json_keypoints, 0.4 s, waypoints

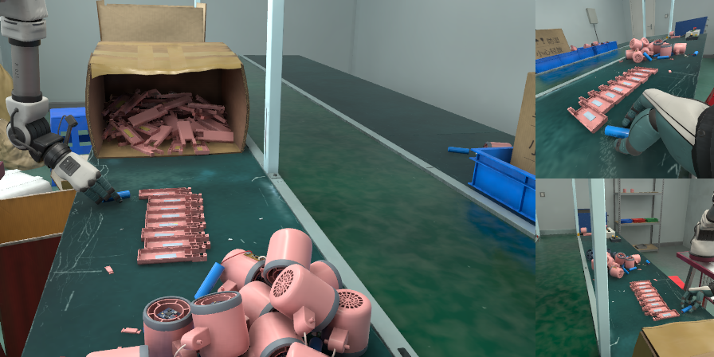R 596 258 14, 61 24 -75, 36 -93 -1, 16, tips 15 25 125, 15 69 126, 6 43 74, -10 40 66. Camera 685 -912 457, 22 92 -33, 97 -23 3
{"arm": {"points": [522.8, 228.3, 104.7, 589.6, 274.2, 14.4, 602.6, 241.1, 14.2], "thumb": [15.3, 25.2, 124.7], "index": [15.1, 68.5, 125.7], "middle": [6.1, 43.2, 74.4], "ring": [-9.9, 40.1, 66.2]}}

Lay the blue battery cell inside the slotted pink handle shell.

{"arm": {"points": [522.7, 228.5, 105.2, 592.3, 267.1, 14.9, 599.6, 248.5, 14.8], "thumb": [15.4, 35.0, 124.7], "index": [16.2, 58.4, 125.8], "middle": [5.9, 43.5, 74.0], "ring": [-9.9, 40.1, 66.3]}}
